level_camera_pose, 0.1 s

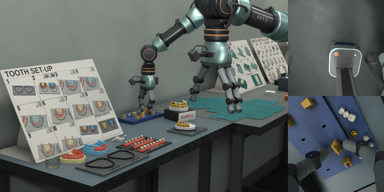R 23 440 1989, 0 100 0, -39 0 92, 62, tips 0 -19 145, 12 18 146, -12 102 129. L 174 233 1148, 0 100 0, -56 0 83, 126, tips 0 75 145, 12 -74 147, -12 -74 147. Base. Camera 1293, 0 19 98, 100 -2 0
R506610747500600500461500592062t500500500i500500500m500500500 L543558537500600500444500583126t500500500i500500500m500500500 B500500500

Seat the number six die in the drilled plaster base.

R506610747500600500461500592058t500502500i500497499
